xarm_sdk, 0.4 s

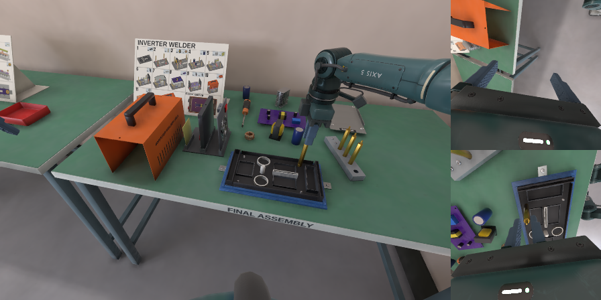R 617 -181 925, 0 0 -100, -100 6 0, 20. L 308 407 1067, 42 -2 -91, -89 17 -42, 110. Base. Head 6 41. Camera 113 9 1292, 75 8 -65, 10 -99 0
right.set_servo_cartesian([616.8, -180.5, 925.5, 179.9, 0.3, -93.5])
right.set_gripper_position(157)
left.set_servo_cartesian([308.4, 407.2, 1067.4, -155.3, 3.3, -99.3])
left.set_gripper_position(850)
base.move(0.0, 0.0, 0.0)
head.move(5.8, 40.6)

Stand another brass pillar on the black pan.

right.set_servo_cartesian([616.5, -180.2, 960.9, 179.8, 0.2, -93.5])
left.set_servo_cartesian([308.5, 407.2, 1067.2, -155.3, 3.3, -99.3])
